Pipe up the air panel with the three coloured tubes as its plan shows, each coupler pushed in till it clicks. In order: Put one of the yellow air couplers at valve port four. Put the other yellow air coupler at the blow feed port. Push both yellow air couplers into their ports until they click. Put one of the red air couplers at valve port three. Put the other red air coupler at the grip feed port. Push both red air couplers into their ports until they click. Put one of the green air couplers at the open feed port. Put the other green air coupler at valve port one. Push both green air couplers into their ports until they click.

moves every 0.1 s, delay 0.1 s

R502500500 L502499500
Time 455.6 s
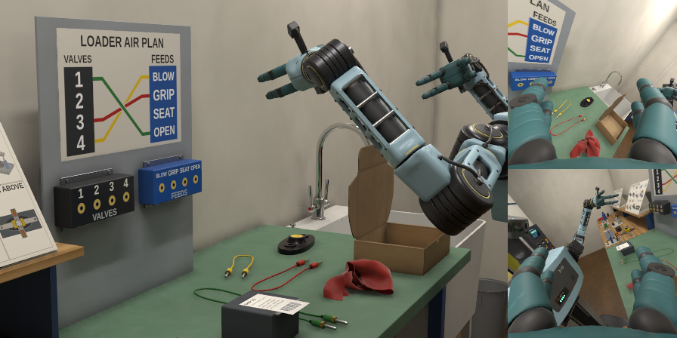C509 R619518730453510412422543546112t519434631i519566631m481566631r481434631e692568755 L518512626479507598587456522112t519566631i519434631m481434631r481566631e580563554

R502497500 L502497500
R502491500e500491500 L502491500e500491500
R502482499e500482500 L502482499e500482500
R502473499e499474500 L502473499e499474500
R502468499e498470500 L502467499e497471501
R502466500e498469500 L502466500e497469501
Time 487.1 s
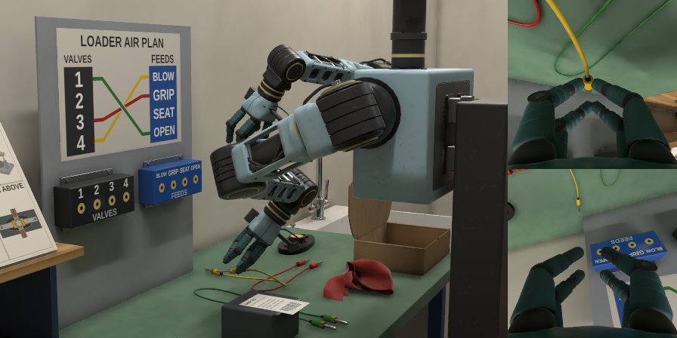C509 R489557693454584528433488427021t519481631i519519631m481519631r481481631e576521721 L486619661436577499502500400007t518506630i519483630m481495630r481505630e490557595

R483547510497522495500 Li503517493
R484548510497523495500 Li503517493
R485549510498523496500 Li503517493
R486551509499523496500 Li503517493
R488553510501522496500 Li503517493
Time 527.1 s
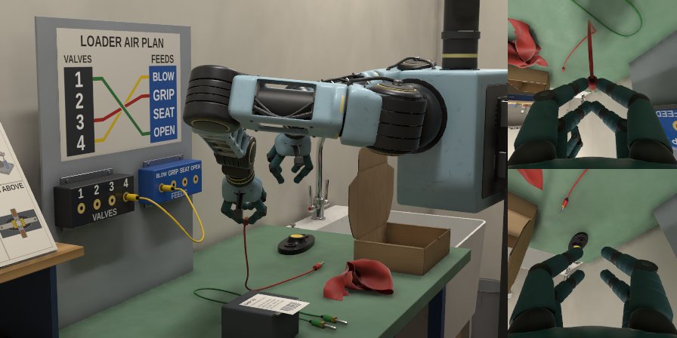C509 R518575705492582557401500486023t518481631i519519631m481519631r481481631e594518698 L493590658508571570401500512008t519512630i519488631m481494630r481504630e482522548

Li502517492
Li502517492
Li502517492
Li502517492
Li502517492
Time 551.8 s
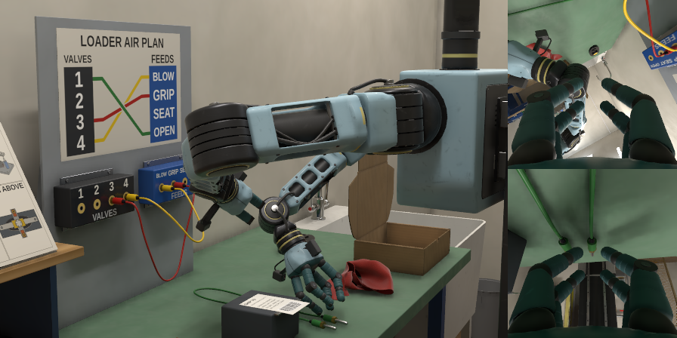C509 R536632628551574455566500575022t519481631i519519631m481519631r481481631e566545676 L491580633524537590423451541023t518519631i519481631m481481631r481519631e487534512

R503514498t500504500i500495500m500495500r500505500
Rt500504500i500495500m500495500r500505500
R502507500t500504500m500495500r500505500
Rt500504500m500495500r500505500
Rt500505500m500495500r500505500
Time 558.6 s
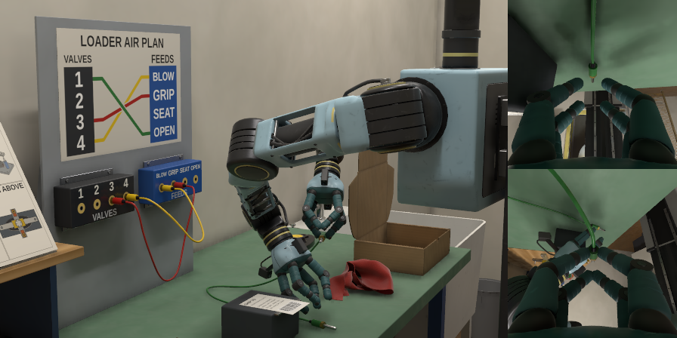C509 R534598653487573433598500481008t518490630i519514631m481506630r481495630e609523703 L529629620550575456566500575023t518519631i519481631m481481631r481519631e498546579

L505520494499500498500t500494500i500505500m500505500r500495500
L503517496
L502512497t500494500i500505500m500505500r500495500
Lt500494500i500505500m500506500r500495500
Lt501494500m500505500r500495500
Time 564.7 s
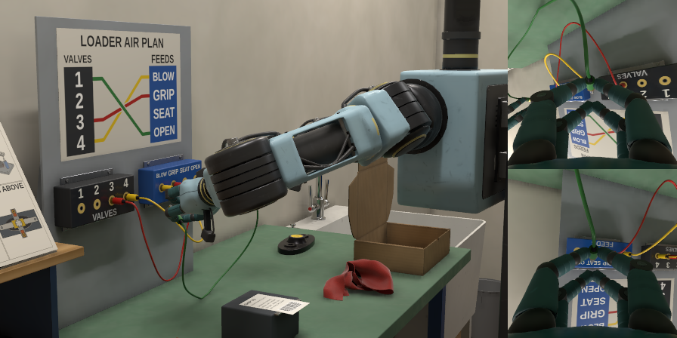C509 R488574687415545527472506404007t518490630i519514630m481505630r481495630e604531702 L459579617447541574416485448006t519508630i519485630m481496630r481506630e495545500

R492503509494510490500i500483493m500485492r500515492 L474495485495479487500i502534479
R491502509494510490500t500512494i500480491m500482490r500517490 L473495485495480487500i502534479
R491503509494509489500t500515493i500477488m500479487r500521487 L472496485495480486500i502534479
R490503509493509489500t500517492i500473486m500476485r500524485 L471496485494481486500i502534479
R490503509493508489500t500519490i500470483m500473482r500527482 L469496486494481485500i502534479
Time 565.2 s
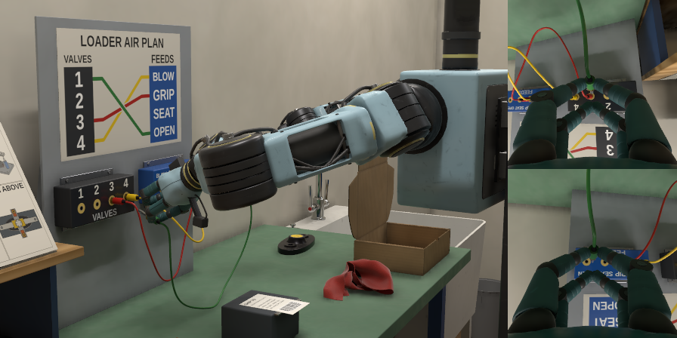C509 R484576692427559534460502409007t518491630i519514631m481505630r481495630e596528700 L447578610437556554432495426006t519508630i519486630m481496630r481505630e492544504

R489503508493507489500t500520489i500467480m500470479r500529479 L468496488493482485500i502534479
R487502509494506490500t500521487i500466478m500469477r500531477 L465496492494485487500i502534479
R484501510495504492500t500520489i500468481m500471480r500529480 L463495497495489490500i502534479
R483500511497503495500t500517491i500471484m500474483r500526483 L465495502497493494500i502534479
R485500509t500518491i500470483m500474482r500526482 L471496505i502534479
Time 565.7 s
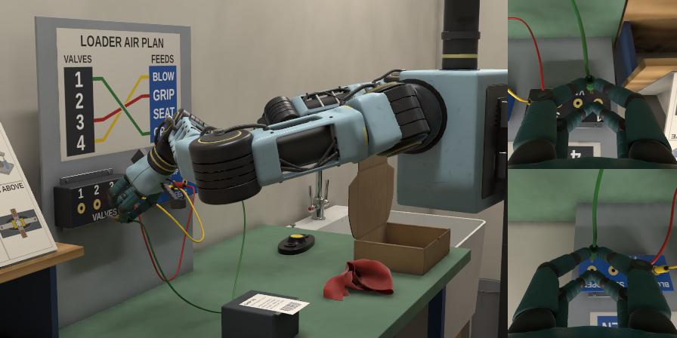C509 R478577696439572534452500412006t518491629i519513630m481505630r481495630e587525696 L432578606440572535449500414006t519508630i519486630m481496630r481505630e488543513

R491499506t500520489i500467480m500471479r500529479 L481497505i502534479
R496499503500500500500t500519489i500468480m500471480r500529480 Li502534479
Rt500514493i500476487m500479487r500521487 Lt499480489i502532481m500529479r500471480
Rt500509497i500484493m500487493r500514493 Lt499486493i503524488m500522487r500478487
R502499500 Lt500491496i503516493m500514492r500486492
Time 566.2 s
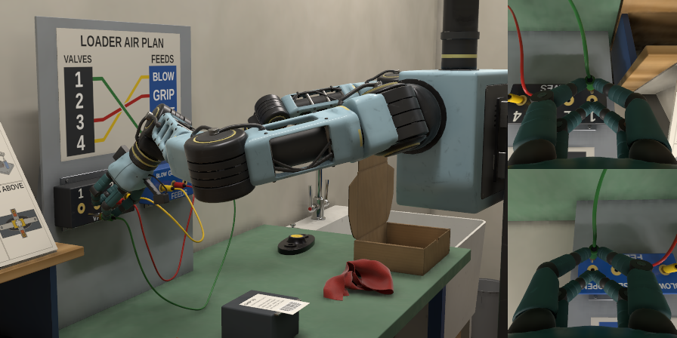C509 R475577698441573534451500413006t518491630i519513631m481505630r481495630e583526694 L425577608440573533451500413006t518508630i519486630m481496630r481506630e486543518

Rt500509496m500486493 Li503516493
Rt500510495 Li503517493
Li503517493
R502499501 L503499501i503517493
R503499501 L503499502i503517493r500485493
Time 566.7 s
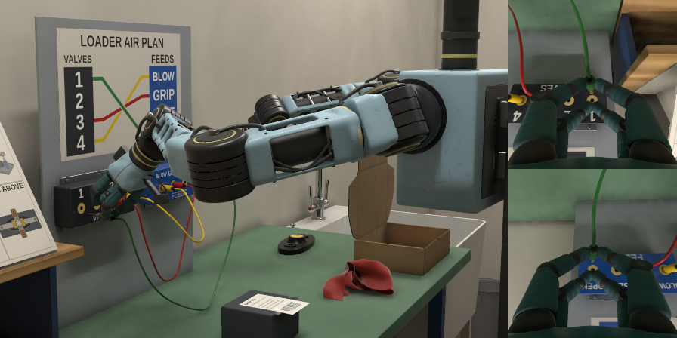C509 R475577698440573534451500413007t518490630i519513631m481506630r481495630e583526694 L425577608440573533451500413007t518509630i519485630m481495630r481506630e486543518

Li503517493
Li503517493
Li503517493
Li503517493r500485492
Li503517493
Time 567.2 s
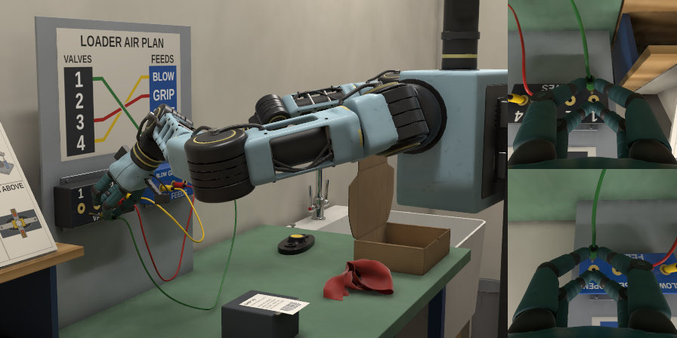C509 R475577698440573534451500413007t518490630i519513631m481506630r481495630e583526694 L426577609440573533451499413007t518509630i519485630m481495630r481506630e486544518

Li503517493
Li503517493
Li503517493
Li503517493
Li503517493
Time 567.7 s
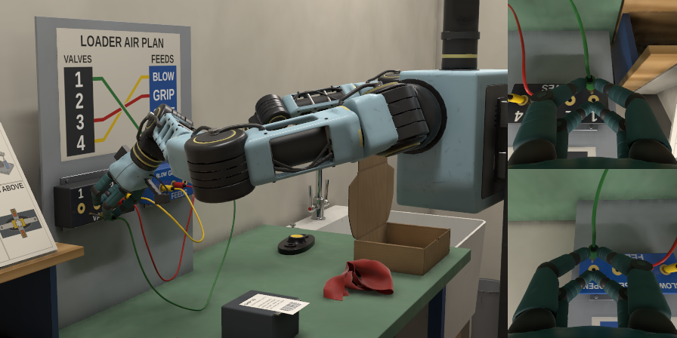C509 R475577698440573534451500413007t518490630i519513631m481506630r481495630e583526694 L426577608440573533451499413007t518509630i519485630m481495630r481506630e486544518

Li503517493
Li503517493
Li503517493
Li503517493
Li503517493
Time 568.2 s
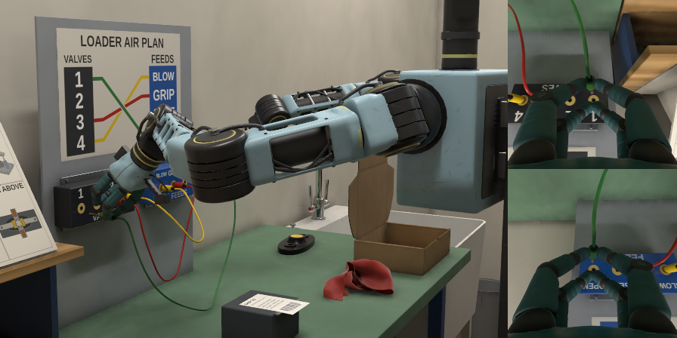C509 R475577698440573534451500413007t518490630i519513631m481506630r481495630e583526694 L426577608440573533451499413007t518509630i519485630m481495630r481506630e486544518

Li503517493
Li503517493
Li503517493m500514492
R500498500i501485493m500487493r500513493 L500497499i503516493m500514493r500486493
R499496501500499500500 L499496499t500491496i503516493
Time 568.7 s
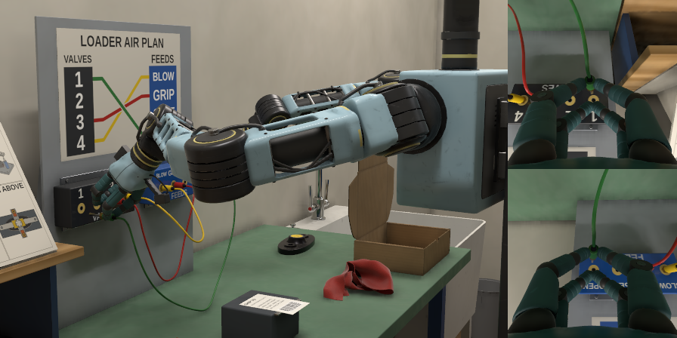C509 R475577698440573534451500413007t518490630i519513631m481506630r481495630e583526694 L426577608440573533451499413007t518509630i519485630m481495630r481506630e486544518

R498494501500498500500 L497494500500501499500i503516493m500513493r500487493
R498493501t500509497i501485494 L497494500i503515493
R498492501500498500500m500487494 L496493500i503515493
R498493502i501486494r500512494 L496493500i503515494
R498494502t500509496 L496495501i503515494
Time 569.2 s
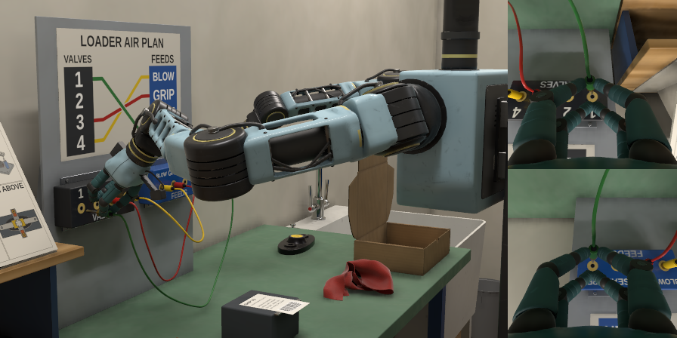C509 R474575699440573532453500412007t518490630i519514631m481506630r481495630e582525694 L424575608441573534450500413007t518509630i519485630m481495630r481506630e485543519

R497496503 L496497502i503515494
R497498503 L496498502t500492497i503515494
R497499502 L497498502i503515494
R498499502 L498499502i503515494
R498499501 L498499502t500491496i503515494
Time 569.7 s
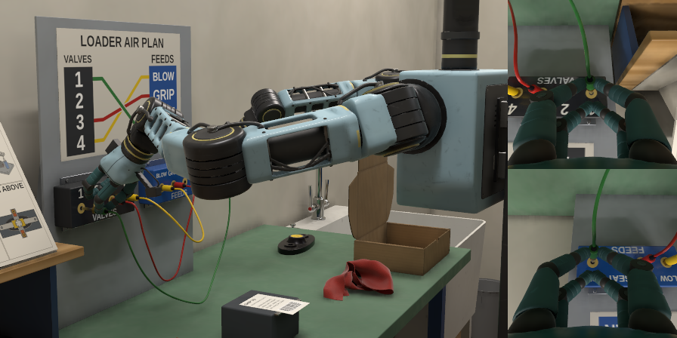C509 R472574700440573532453500411007t518490630i519514631m481506630r481495630e581525693 L422574609441573534450500413008t518509630i519485630m481495630r481506630e485543520

R499499501 L498499501i503515494
R499499501 L498499501i503515494
R498499502 L498499501i503515494
R497499502 L497499502i503515494
R497500502 L497499502i503515494
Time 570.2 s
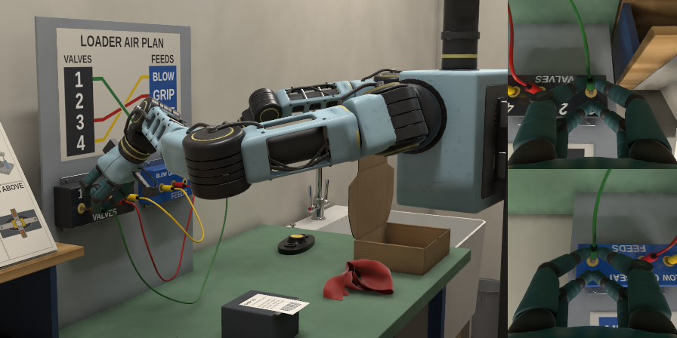C509 R470574701440573532454500411007t518490630i519514631m481506630r481495630e580525692 L420574610441573534450500413008t518509630i519485630m481495630r481506630e485543522

R497500502 L497499503i503515494
R497500503 L497499503i503515494
R497499502 L497499502i503515494
R497499502i501485494m500487493r500513493 L497499502i503515494
Rt500511495i501482492m500484491r500516491 L497500502t500488495i503519492m500517491r500484491
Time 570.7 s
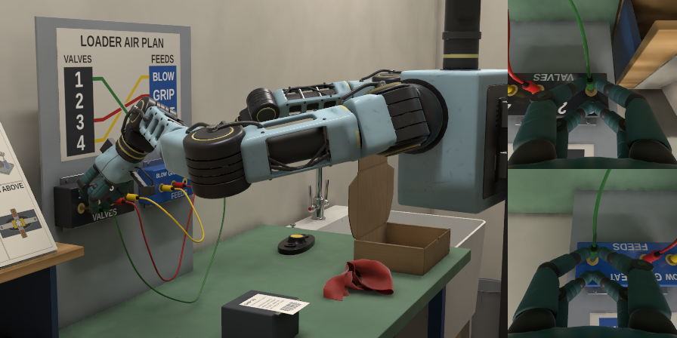C509 R469574701440573532454500411007t519491630i519514631m481506630r481495630e578526691 L419574611441573534450500413007t518509630i519485630m481495630r481506630e484543524

R498501502t500513494i501478490m500481489r500519489 Lt500486494i503522490m500520489r500481489
R500501501t500515492i501475487m500477486r500523486 L500500501t500484492i503525487m500523485r500477486
Rt500516491i501473486m500476485r500524485 Lt500483491i503527486m500524484r500476485
Ri501474486 L500500500i503527486
Ri501474486 Li503527486
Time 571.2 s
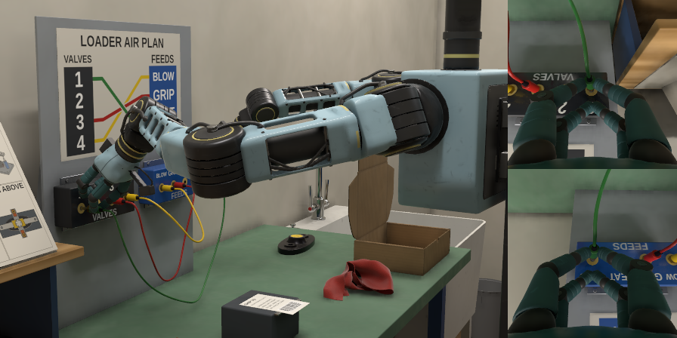C509 R469574702440573532454500411006t519491629i519514631m481505630r481495630e578526691 L419574611441573534450500413006t519508630i519485630m481496630r481506630e484543524

L500500500t499484492i503527486
Li503527486
Rt499517491i501471484m500474483r500526483 Lt500482491i503529484m500526483r500474483
Rt499518490i501469482m500473481r500527481 Lt500481489i503531482m500528480r500472481
Ri501469482 Li503531482
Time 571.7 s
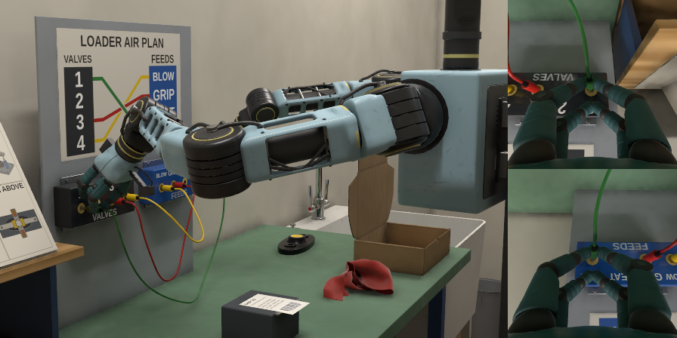C509 R469574702440573532454500411006t519491629i519513631m481505630r481495630e578526691 L419574611441573534450500413006t518508630i519485630m481496630r481506630e484543524

Rt500518490i501470482 Li503531482m500528481
Ri501470482 L499500501i503531482
R498500502 L497500502t500482490i503531482
R496501503 L495500503i503531482
R494501504 L493501504i503531482
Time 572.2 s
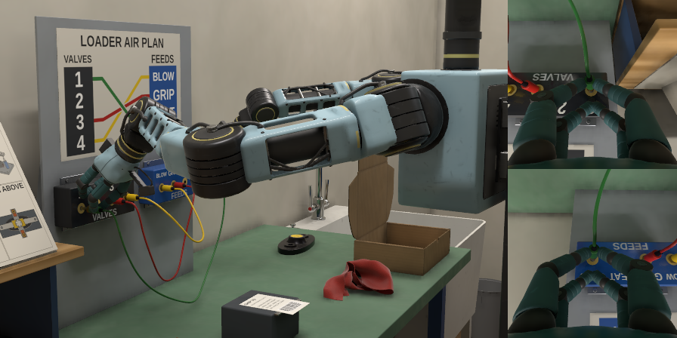C509 R469574702440573532454500411006t519492629i519513630m481505630r481495630e578526691 L418574611441573534450500413006t518507630i519485630m481496630r481506630e484543524

R492501505 L492501505i503531482
R493501504 L493501504i503531482
L492501504i503531482
L492501504500500500500i503531482
hold
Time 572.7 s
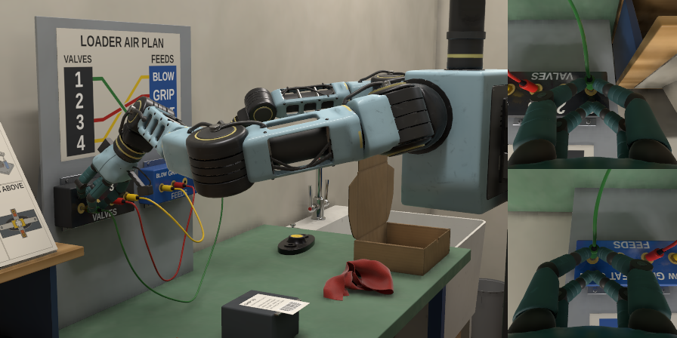C509 R468574702440573532454500411006t519492629i519513630m481505630r481495630e576527689 L418574611441574534450500413006t518507630i519485630m481496630r481505630e484543526

hold
hold
R495502504
Rt500516492i501472485m500475484r500525484 Lt500483491i500528485m500525483r500475484
R496502503t500508497i500487495m500488494r500512494 L494501504t500492497i500513495m500512494r500488494
R496501503t500499500i500501500m500501500r500499500 L495501504t500501500i500499500m500499500r500501500
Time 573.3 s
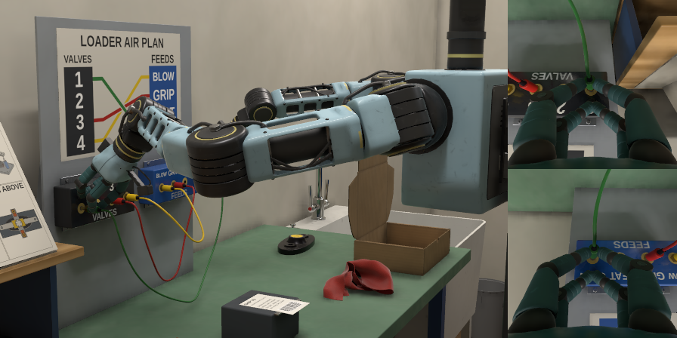C509 R468574702440573532454500411006t519491629i519513630m481505630r481495629e576527689 L418574611441574534450500413006t518507630i519485630m481496630r481505630e484543526

R497501502t500498500i500503500m500502500r500497500 L496501504t500503500i500497500m500497500r500503500
R498501502t500496500i500504500m500504500r500495500 L498501503t500504500i500496500m500496500r500505500
R499501501t500494500i500505500m500509500r500489501 L499501503t500506500i500494500m500489501r500510501
R500500500t500493501i500503500m500512501r500487502 L501500502t500507501i500496501m500486502r500512502
R504500499502500504500t500496501i500499500m500513502r500485502 L504500499502500504500i500501500m500484502r500514503
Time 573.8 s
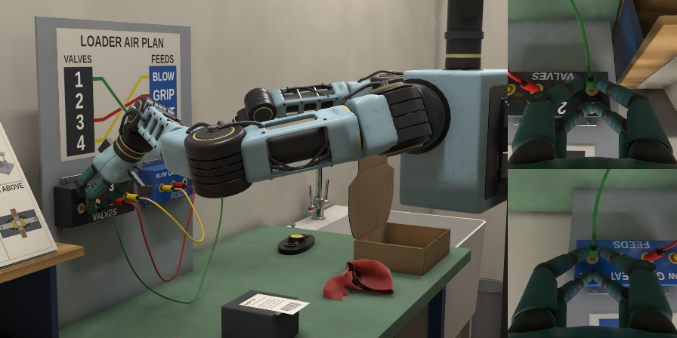C509 R468574702440573532454500411015t519486630i519518631m481508629r481493629e576526690 L418574612441574534450500413016t518513630i519481631m481493629r481508628e484543526

R508500498505501509500i500498500m500511502r500486503 L507501496504499509500i500503500m500486502r500514503
R511501496507501514500m500506501r500488502 L510502494507499514500m500490501r500511502
R514501494508501516500t500502500i500498500m500500501r500495501 L514502493509499516500t500498500m500499500r500505501
R515501492509501517500t500504500i500496500m500495500r500504500 L516501492510500517500t500495500i500504500m500504500r500497500
R515502492509501517500t500504500i500496500r500505500 L516501492510500517500i500504500r500495500
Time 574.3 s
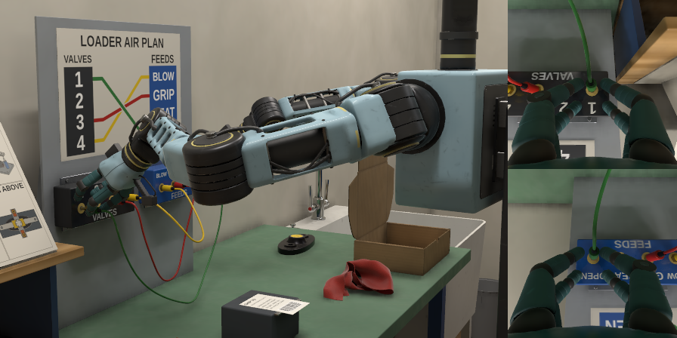C509 R469574702432563537452501412018t519483631i519517631m481521631r481476631e582528694 L419575611432563537451499413019t518517631i519482631m481477631r481523631e486545519

R511503493507500514500t500504500i500496500m500494500r500505500 L512502495507500513500t500495500i500504500m500504500r500495500
Rt500504500i500496500m500495500r500505500 L508502498504500508500t500495500i500504500m500504500r500495500
Rt500504500i500496500m500495500r500505500 Lt500495500i500504500m500504500r500495500
Rt500504500i500496500m500495500r500505500 L501500501t500495500i500504500m500504500r500495500
R500499501t500505500i500496500m500495500r500505500 L499499501t500495500i500504500m500504500r500495500
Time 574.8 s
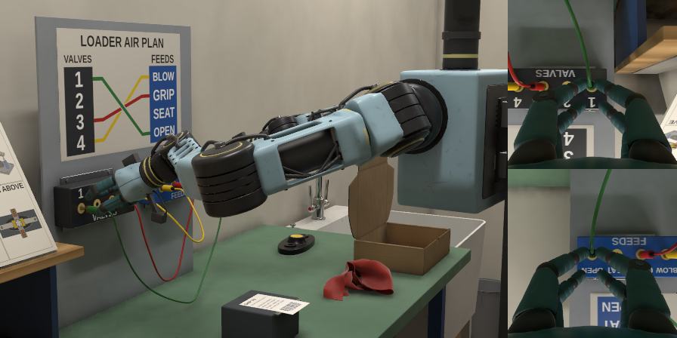C509 R473575699423547542452501412006t519489631i519511631m481514631r481484631e588532696 L423575609423548542452499412006t518509631i519487631m481483631r481516631e489548512

R498499502t500505500i500496500m500495500r500505500 L497499502t500495500i500504500m500504500r500495500
R494499505t500501500i500501500m500495500r500505500 L493498504t500501500i500505500m500504500r500495500
R489500507t500499500m500495500r500505500 L489498507i500500499m500504500r500495500
R485501509m500495500r500505500 L484500509t500501499m500504500r500495500
R484503509i500499500m500494500r500505500 L483502510i500499500m500504501r500495500
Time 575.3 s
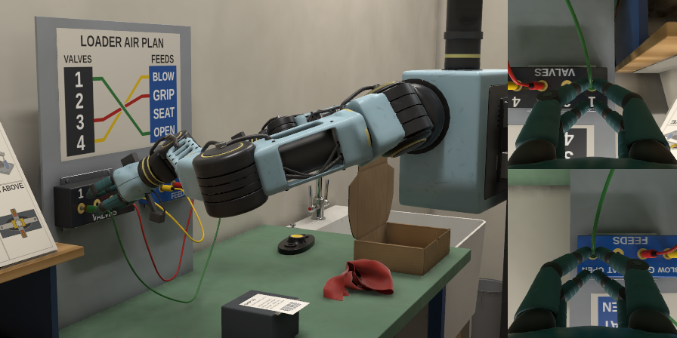C509 R472574700423547543452501412004t519492632i519512632m481507631r481491631e586533696 L422575610423547542452499412002t518508632i519490631m481489631r481509631e489548514

R484502510500500501500r500506500 L483502510m500504500r500495500
R481503511m500495499r500507499e486499492 L480502511t500501500i500499501m500505500r500494500
R479504512t499501499i500499499r500505498 L478503513m500506499
R480504511t499505498i500493497m500490495r500509495 L478503512i500499500m500503499r500497499
R484503509t499506498i500491497m500488494r500511494 L483502510t499497499i500505498m500508496r500492495
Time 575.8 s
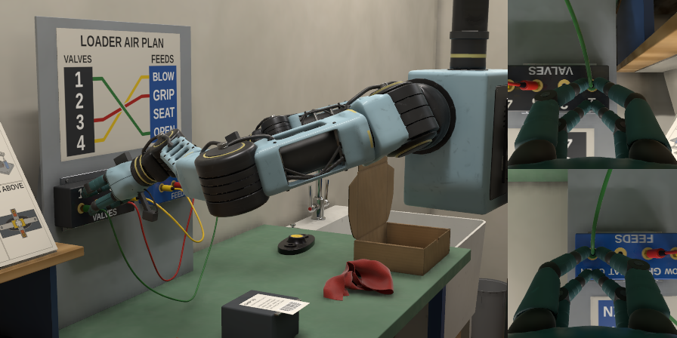C509 R468575702423547542452500412005t519490631i519512631m481505633r481493633e582532693 L418575612423548542452499412004t520509630i519489631m481492632r481505633e487549519

Rt499507498m500488494 Lt499495499i500510497m500510495r500490495
Rt499508497i500489496m500487493r500512494 L485502509r500490495
Rt499509497i500488496m500486493r500513494
Rt499510497i500486495m500485492r500514493
hold
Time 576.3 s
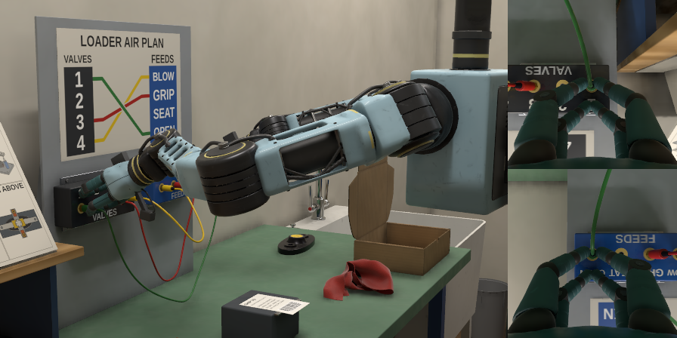C509 R467575702423547542452500412006t520490631i519512631m481505632r481493632e581532692 L418575612423548542452499412005t520508630i519487631m481493631r481504632e487549520

hold
Rt499510496i500485494m500484491r500515492
Rt499511496i500484494m500482491r500517492
hold
R487502508t499506498i500491497m500490496r500509496 L486502509t499498500i500505498m500505498r500495498
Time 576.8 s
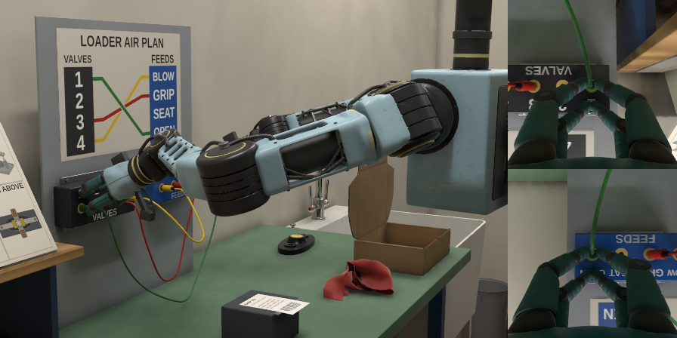C509 R467575702423548542452501412006t520490631i519512631m481505632r481494632e580532692 L418575612423548542452499412005t520508630i519487631m481493631r481504632e487549520

R489502507t500501500i500499500m500499500r500501500 L488502507t500499500i500501500m500501500r500499500
R491502506t500498500i500502500m500502500r500498500 L491501506t500502500i500498500m500498500r500502500
R494501504t500496500i500504500m500504500r500496500 L493501504t500504500i500496500m500496500r500504500
R496501503t499491500i500509500m500515500r500487500 L496501503t499510501i500491500m500488500r500515500
R499500501t499490500i500510500m500519500r500485500 L499500501t499512501m500486500r500519500
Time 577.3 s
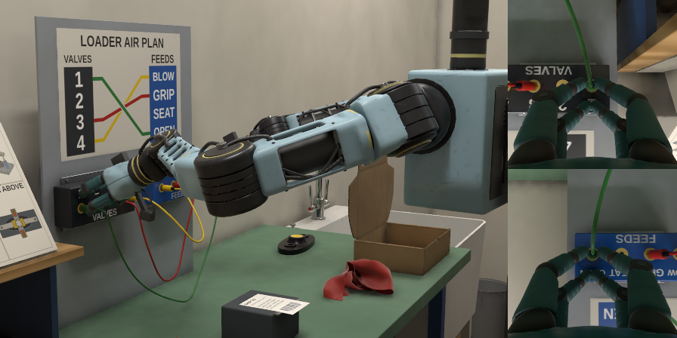C509 R467575702422547542452500412012t520487631i519515631m481505631r481493631e581532693 L418575612423548542452499412010t521510629i519485632m481492631r481505631e487549519

R505497498t499494500i500504500m500521500r500483500 L504497497t498510501i500498500m500484501r500521501
R514491493499500498500t499500500i500498500m500518500r500485501 L513491492499500498500t499502501m500485502r500519501
R525484486498499496500t499492500i500506500m500522498r500479499 L524484485497500496500t499508501i500493500m500479500r500523499
R539476479497500494500t500490500i500509500m500511500r500488500 L539476479497500495500t500509500i500490500m500487500r500513500
R547473475497500494500t500491500m500503501r500495500 L547473475497500494500m500495500r500504501
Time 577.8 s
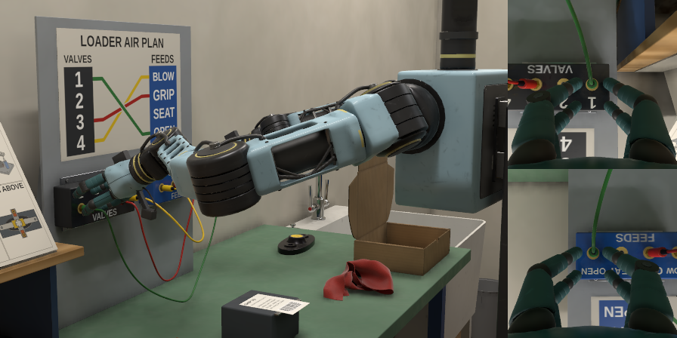C509 R469573701423548542452500412027t519478631i519522631m481528630r481473631e586531696 L419573611424549542452499413028t519523631i519478632m481473631r481528631e488547515

R548474475497500494500r500502501e528480511 L547474475497500494500i500495499m500502500r500497501
R541479479497500494500m500497501 L541479479497500494500
R532485484497500495500 L531484483
R522490489 L522490489498500497500
R513494493499500498500 L513494493r500499500
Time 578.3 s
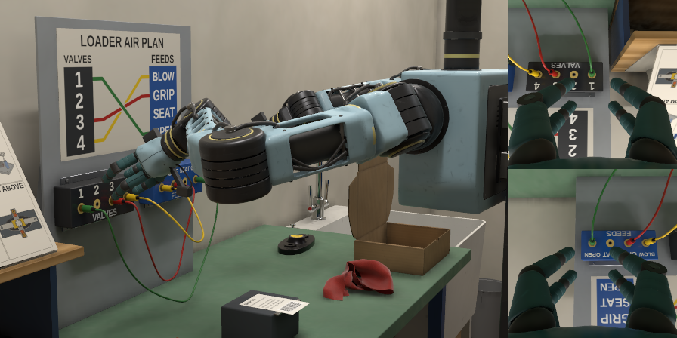C509 R487564692427555540452500412045t519469631i519530631m481531631r481469631e597524700 L437564601427556540452500413045t519531631i519469631m481469631r481531631e491541505

hold
hold
hold
R502499500
hold
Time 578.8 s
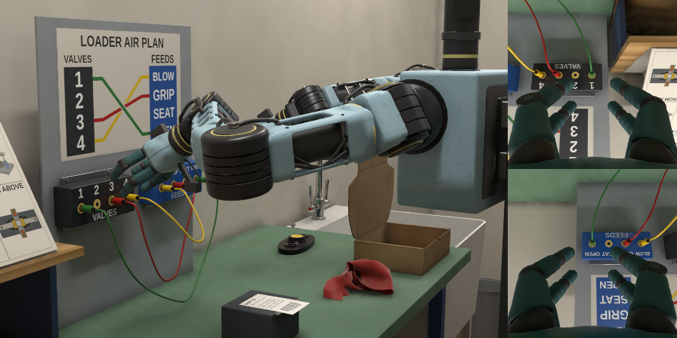C509 R490562690428557539452500412045t519469631i519530631m481531631r481470631e599523700 L440563600428557539452499413046t519531631i519469631m481469631r481531631e492540503

hold
hold
hold
hold
hold
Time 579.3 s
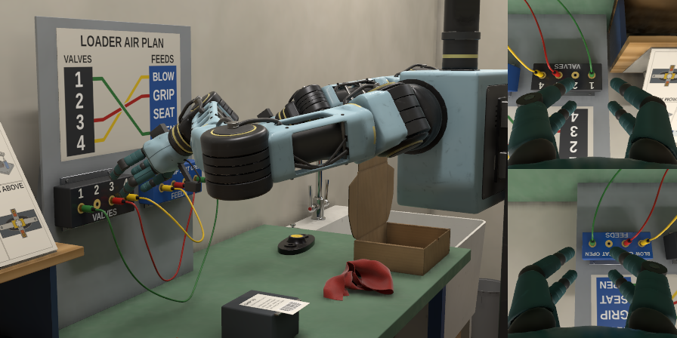C509 R490562690428557539452500412045t519469631i519530631m481531631r481470631e599523700 L440563600428557539452499413046t519531631i519469631m481469631r481531631e492540503

hold
hold
hold
hold
hold
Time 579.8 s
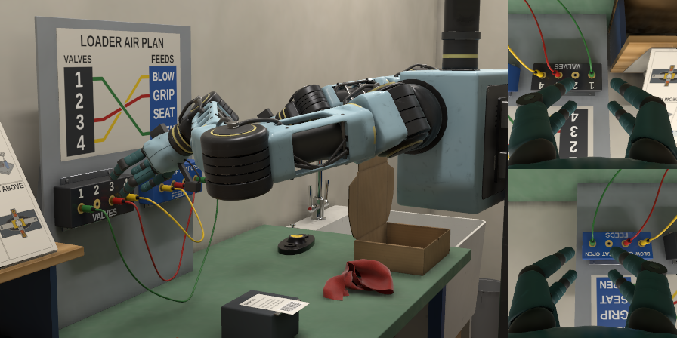C509 R490562690428557539452500412045t519469631i519530631m481531631r481470631e599523700 L440563600428557539452499413046t519531631i519469631m481469631r481531631e492540503

done
